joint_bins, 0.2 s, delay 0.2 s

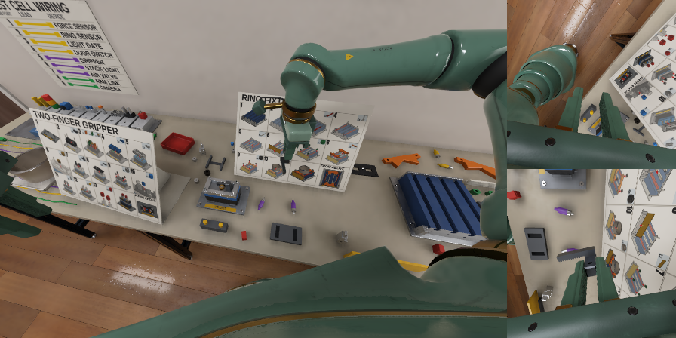R joints 109 46 -105 117 -114 98 -39, 415 -191 204, 0 0 -100, 98 -19 0, 14. L joints 138 73 -113 137 150 -115 9, 304 290 296, -1 0 -100, 100 -3 -1, 24. Torso joints 373. Base. Camera 126 -18 552, 59 -15 -80, -25 -97 0

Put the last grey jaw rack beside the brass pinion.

126 109 129 118 131 125 109 0 128 128 128 128 128 128 128 55 128 128 128 128
